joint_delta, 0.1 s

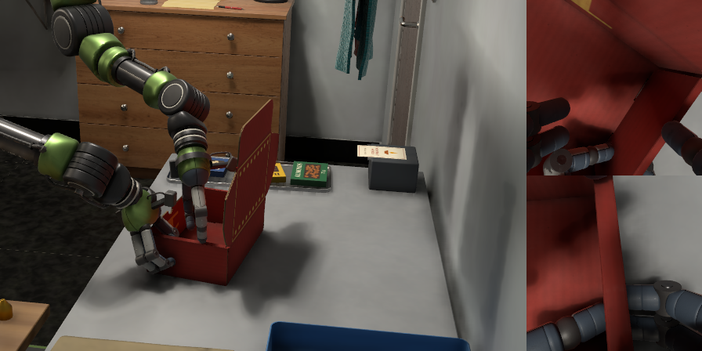R joints 5 -15 89 47 -51 59, 461 -206 800, 52 -14 -84, -17 -98 6, 4, tips 0 -10 127, 12 12 130, -12 11 130. L joints -37 16 67 36 -41 127, 506 -170 861, 13 -16 -98, 32 -93 19, 68, tips 0 44 141, 12 -41 143, -12 -41 143. Torso joints 753. Camera 769 -1384 1486, -11 92 -38, 99 14 3

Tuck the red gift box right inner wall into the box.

R500502498502500497496t500504498i500495498m500495498 L496519454468496524485t500487501i500499499m500500500 T499
